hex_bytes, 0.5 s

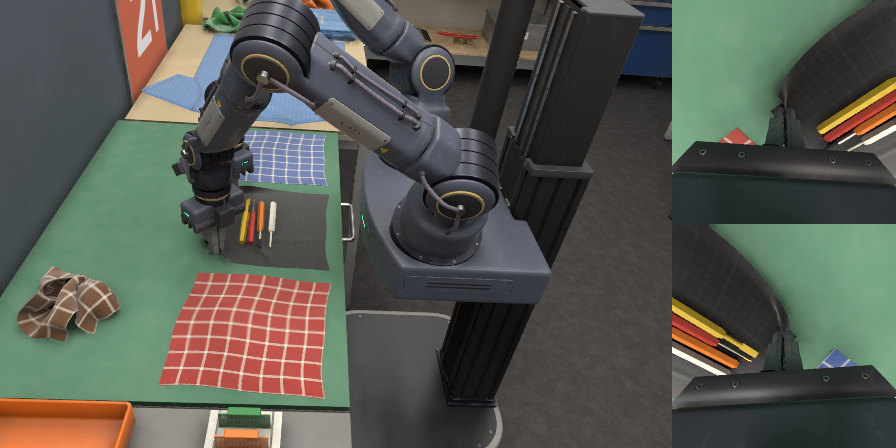R -185 690 978, 0 100 0, -72 0 70, 2. L -184 690 794, -1 100 0, 69 0 72, 2. Base. Camera 1443, 5 61 79, 100 -7 0

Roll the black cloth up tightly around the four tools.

7C17B96F476A86550EFFF7B68516F58A9867AEBFBA800800800
